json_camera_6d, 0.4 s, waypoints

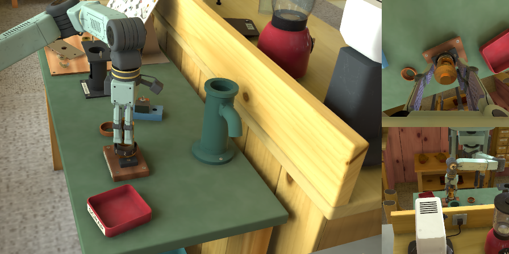R -159 6 1092, -8 83 55, -5 54 -84, 51. Camera 718, 8 -83 -54
{"arm": {"position": [-0.159, 0.006, 1.092], "rotation": [0.995, 0.098, 0.000, -0.054, 0.543, -0.838], "gripper": 0.051}}

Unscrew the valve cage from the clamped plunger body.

{"arm": {"position": [-0.159, 0.006, 1.091], "rotation": [0.568, 0.490, -0.662, -0.819, 0.257, -0.513], "gripper": 0.051}}
